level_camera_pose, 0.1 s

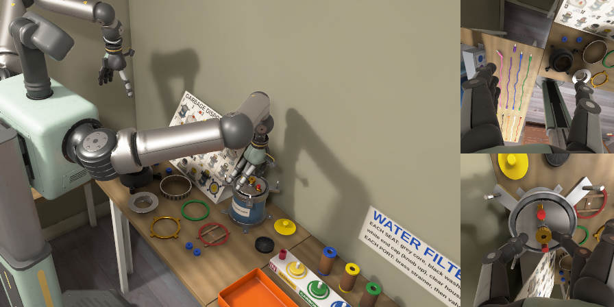R 162 1017 1214, -1 100 1, -76 0 -64, 37, tips 0 -24 145, 23 103 129, 0 30 148, -23 102 130. L -378 853 1516, 0 100 -1, 76 0 -65, 126, tips 0 76 145, 23 -74 147, 0 -74 147, -23 -74 147. Base. Camera 1201, 4 60 80, 100 -7 0
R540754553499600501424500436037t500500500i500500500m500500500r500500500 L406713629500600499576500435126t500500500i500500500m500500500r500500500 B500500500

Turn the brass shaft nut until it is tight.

R540754557499600501423500436023t500499500m500491498 L405713629
